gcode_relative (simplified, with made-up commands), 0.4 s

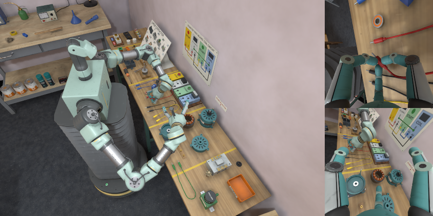R 503 -86 302, 15 93 -34, 97 -20 -11, 142, tips 0 -82 147, 71 41 147, -71 41 147. L 348 254 36, -50 21 -84, 72 64 -27, 11, tips 0 15 132, 10 -6 131, -12 -7 132. Base. Camera 371 -786 1220, 4 62 -78, 100 -7 0

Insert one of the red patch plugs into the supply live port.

T2 G91 G1 X2.2 Y-1.6 Z17.6 A0.0 B0.0 C0.0 S0.0
T2 M100 (thumb) 0.0 -3.2 -0.9
T2 M100 (index) -3.1 0.5 -0.6
T2 M100 (middle) 4.1 2.1 -1.8
